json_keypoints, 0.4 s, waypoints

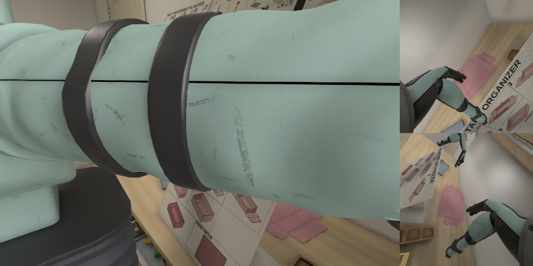R 520 -340 1094, 0 0 -100, 58 82 0, 81, tips 13 -10 103, 18 89 104, 3 90 105. L 477 -44 1082, -24 4 -97, -96 16 24, 81, tips 13 10 103, 18 -89 104, 3 -89 105. Base. Camera 74 -505 1314, 51 79 -32, 84 -55 -2
{"right": {"points": [519.7, -339.9, 1214.2, 490.5, -381.0, 1094.3, 548.6, -298.9, 1094.2], "thumb": [12.7, -10.4, 103.3], "index": [17.8, 89.0, 104.3], "middle": [3.4, 89.7, 105.3]}, "left": {"points": [505.8, -48.3, 1198.7, 429.3, -35.6, 1094.2, 525.7, -51.6, 1070.2], "thumb": [12.8, 9.9, 103.4], "index": [17.8, -88.7, 104.4], "middle": [3.4, -89.2, 105.2]}, "base": [0.0, 0.0, 0.000]}

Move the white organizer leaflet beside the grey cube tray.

{"right": {"points": [521.0, -340.8, 1213.1, 491.6, -381.9, 1093.2, 549.8, -299.8, 1093.0], "thumb": [12.6, -10.3, 103.3], "middle": [3.4, 89.6, 105.3]}, "left": {"points": [486.5, -47.6, 1151.6, 415.3, -35.7, 1045.9, 500.4, -49.8, 1024.4], "thumb": [13.0, 0.3, 104.3], "index": [17.7, -79.3, 105.4], "middle": [3.5, -80.4, 105.2]}}
